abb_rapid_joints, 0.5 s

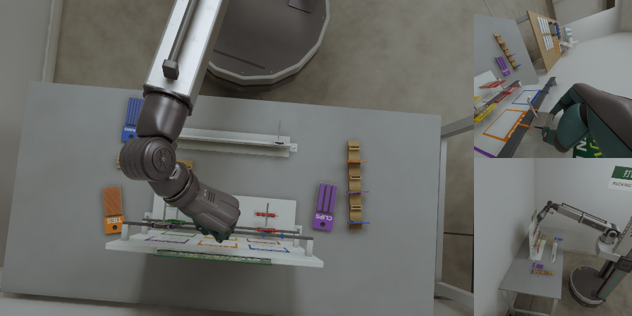R joints -4 101 244 45 -77 -114, 833 187 1176, 58 16 -80, -26 97 0, 6, tips 15 27 122, 16 64 122, 7 32 71, -8 28 65, -16 31 56. Torso joints 702. Base. Camera 777 204 2066, -9 -3 -99, -34 94 0
MoveAbsJ [-4.1,101.4,243.9,44.6,-77.0,-114.1], vmax, fine, tool0;
g_MoveTo 6.2;
Set_thumb [14.6,26.8,121.7];
Set_index [15.6,63.6,122.2];
Set_middle [6.9,32.3,70.5];
Set_ring [-7.9,28.1,64.8];
Set_little [-16.4,30.6,56.0];
Set_torso [702.1];
Set_base [0.0,0.0,0.0];

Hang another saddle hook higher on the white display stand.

MoveAbsJ [-4.3,100.8,247.8,43.9,-78.0,-113.5], vmax, fine, tool0;
g_MoveTo 0.0;
Set_thumb [16.6,42.1,117.5];
Set_index [17.6,49.3,118.4];
Set_middle [6.8,32.2,70.9];
Set_ring [-8.1,28.4,64.0];
Set_little [-15.8,30.7,57.6];
Set_base [0.0,-0.1,0.0];
